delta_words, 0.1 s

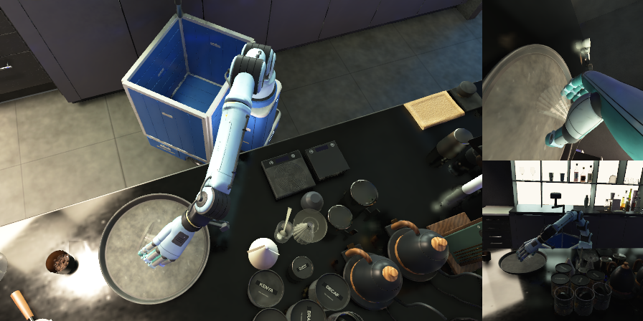R -204 1070 234, -55 81 23, -40 0 -92, 92, tips 18 -2 148, 25 107 149, 5 109 149, -15 110 145, -33 112 128. Camera 1120, 3 90 44, 100 -4 0

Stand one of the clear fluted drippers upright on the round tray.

R right 2 down 5 near 1 tipaway 4 tipleft 8 close 10t500506500i500497500m500495500r500495500l500496502
